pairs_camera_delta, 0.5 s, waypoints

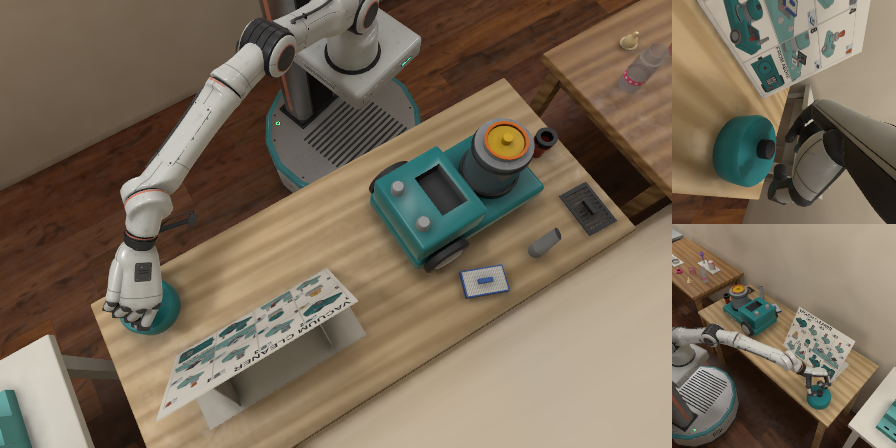R -477 183 1062, -59 43 69, 28 90 -33, 28, tips 23 32 155, 23 101 157, 9 62 105, -14 57 93, -30 55 84. Base. Camera 1133, -4 -34 -94

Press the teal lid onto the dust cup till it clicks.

position x=+2 y=+1 z=+0 rotation rx=-0.1 ry=-0.1 rz=-0.1 grip=+1 thumb thumb_x=+0 thumb_y=+0 thumb_z=+0 index index_x=+0 index_y=+0 index_z=+0 middle middle_x=+0 middle_y=+0 middle_z=+0 ring ring_x=+0 ring_y=-1 ring_z=-1 little little_x=+0 little_y=+1 little_z=+0 | base forward=+0 left=+0 turn_left=+0.0
